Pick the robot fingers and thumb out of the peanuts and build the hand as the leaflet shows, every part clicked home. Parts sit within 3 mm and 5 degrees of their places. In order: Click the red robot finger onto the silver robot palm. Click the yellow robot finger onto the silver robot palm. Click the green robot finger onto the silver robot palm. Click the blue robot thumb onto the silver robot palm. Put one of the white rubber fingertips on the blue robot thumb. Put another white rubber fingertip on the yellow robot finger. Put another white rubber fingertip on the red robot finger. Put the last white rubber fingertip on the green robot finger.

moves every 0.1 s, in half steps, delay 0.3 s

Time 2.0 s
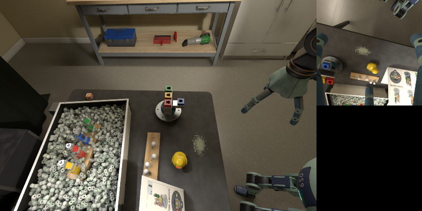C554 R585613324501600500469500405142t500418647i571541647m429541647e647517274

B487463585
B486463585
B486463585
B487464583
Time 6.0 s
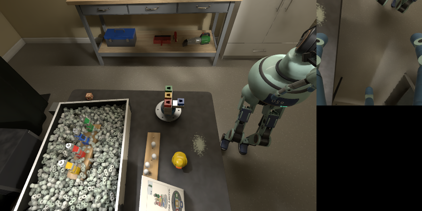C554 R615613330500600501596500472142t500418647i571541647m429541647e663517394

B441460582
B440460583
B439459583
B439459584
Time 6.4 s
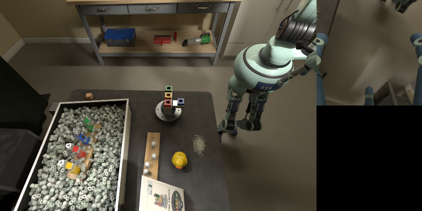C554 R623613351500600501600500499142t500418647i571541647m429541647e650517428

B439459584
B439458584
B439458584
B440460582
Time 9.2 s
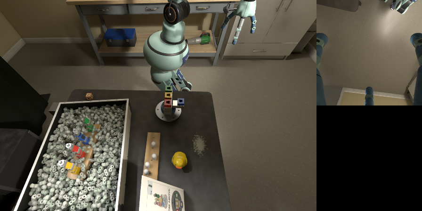C554 R590613438500600501539500592142t500418647i571541647m429541647e532517493

B498498499
B495494498
B490489497
B486484496
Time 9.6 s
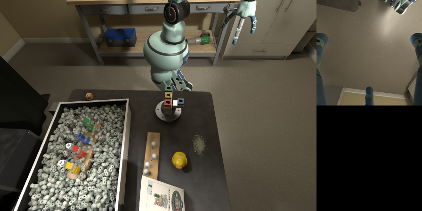C554 R590613438500600501539500592142t500418647i571541647m429541647e532517493

B483481495
B481478493
B478475492
B475471492
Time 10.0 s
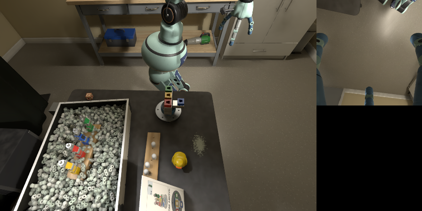C554 R585613435499600501539500592142t500418647i571541647m429541647e527517490

B473469491
B471467490
B469465490
B468464490
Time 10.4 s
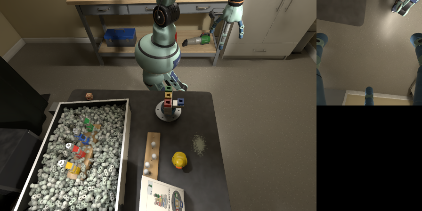C554 R570613427499600501541500591142t500418647i571541647m429541647e514517484

B467463489
B467462488
B467463489
B468463489
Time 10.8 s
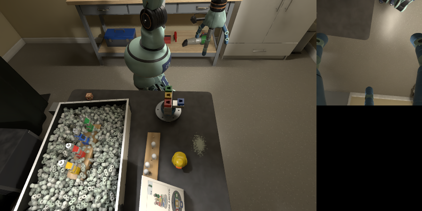C554 R550613417500600501544500590142t500418647i571541647m429541647e495517475

B469464490
B470466490
B472469491
B474472491
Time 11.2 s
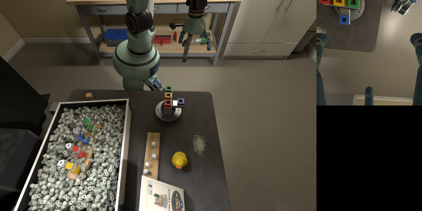C554 R527613407500600501547500588142t500418647i571541647m429541647e475517467

B477474492
B480476493
B483480494
B486484495
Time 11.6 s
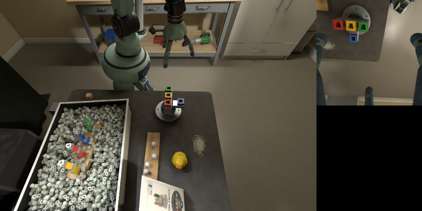C554 R508613398500600501550499587142t500418647i571541647m429541647e457517460

B490488497
B493493498
hold
hold
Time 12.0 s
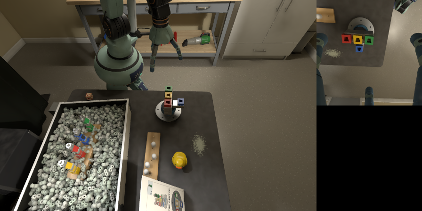C554 R495613393500600501551499586142t500418647i571541647m429541647e446517456

hold
hold
hold
hold
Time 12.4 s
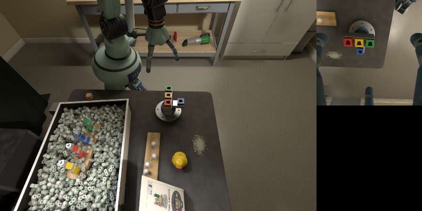C554 R493613393500600501552500586142t500418647i571541647m429541647e444517455

hold
R478506479500504500500t500503500i497498500m503498500
R452512459500508500500t500512500i490494500m510494500
R432516442500512500500i490494500m510494500
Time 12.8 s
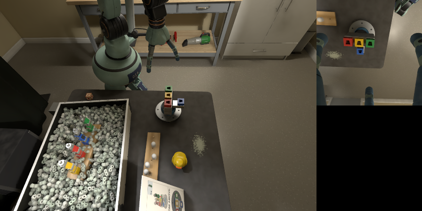C554 R493613393500600501552500586142t500418647i571541647m429541647e444517455

R421518433499514502500t500510499i491495499m509495499
R417520428499514502500t500506500i491495500m509495500
R416518427499514502500t500505500i490495500m510495500
R417518428499514502500t500505500i490494500m510494500
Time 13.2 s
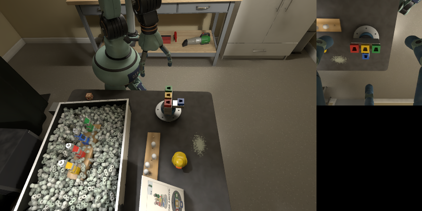C554 R484616385500600501556499583127t500428647i562535647m438535647e445517453

R416518427499516502500t500507500i490494500m510494500
R416518427497516501500t500508500i490494500m510494500
R416518427496514502500t500508500i490494500m510494500
R416518427498514503500t500508500i490494500m510494500
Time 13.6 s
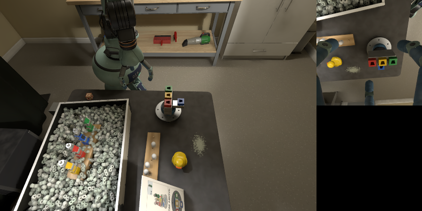C554 R464620367500600502566499575101t500437647i549528647m451528647e447520441

R416518427499514502500t500509500i490494500m510494500
R416520427499514502500t500509500i489494500m511494500
R416520427499516502500t500511500i489494500m511494500
R416520427499516502500t500512500i494496500m509495500
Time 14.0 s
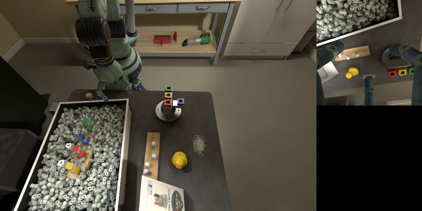C554 R448623354500600501573499568079t500446647i538522647m462522647e445522431

R417520428497514501500t500512500i495497500m505497500
R418524426497514501500t500512500i496498500m503498500
R417526428499514502500t500503499i494497498m506497498
R419528429499514502500t500512495i482490492m517490492
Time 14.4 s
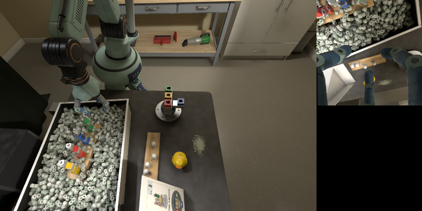C554 R429628338501600501580499560051t500460647i527515647m474515647e439529415

R421532430497516501500t500504499i496497499m504498499
R428538437496514502500t500511497i491494496m509495496
R443542448499512502500t500497502i507504503m493504503
R464544466t500497502i509505503m491505503
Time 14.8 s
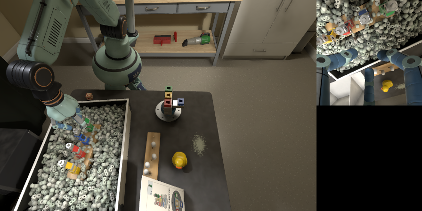C554 R409634320501600501587499550023t500474644i514508643m486508643e428543397

R484540483
R498522496t500499501i505503502
hold
R500500500
